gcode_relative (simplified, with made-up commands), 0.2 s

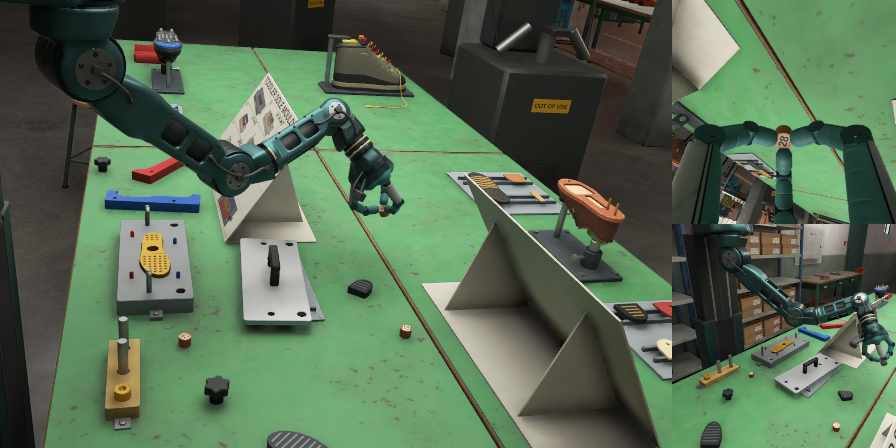R 672 219 126, 43 15 -89, -49 87 -9, 16, tips 0 -17 136, 14 8 136, -14 8 136. Base. Camera 208 -1069 746, 24 86 -44, 97 -21 11

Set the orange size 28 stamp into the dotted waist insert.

G91 G1 X-0.2 Y-0.5 Z0.5 A0.0 B0.0 C0.0 S1.6
M100 (base) -4.4 0.0 -0.1
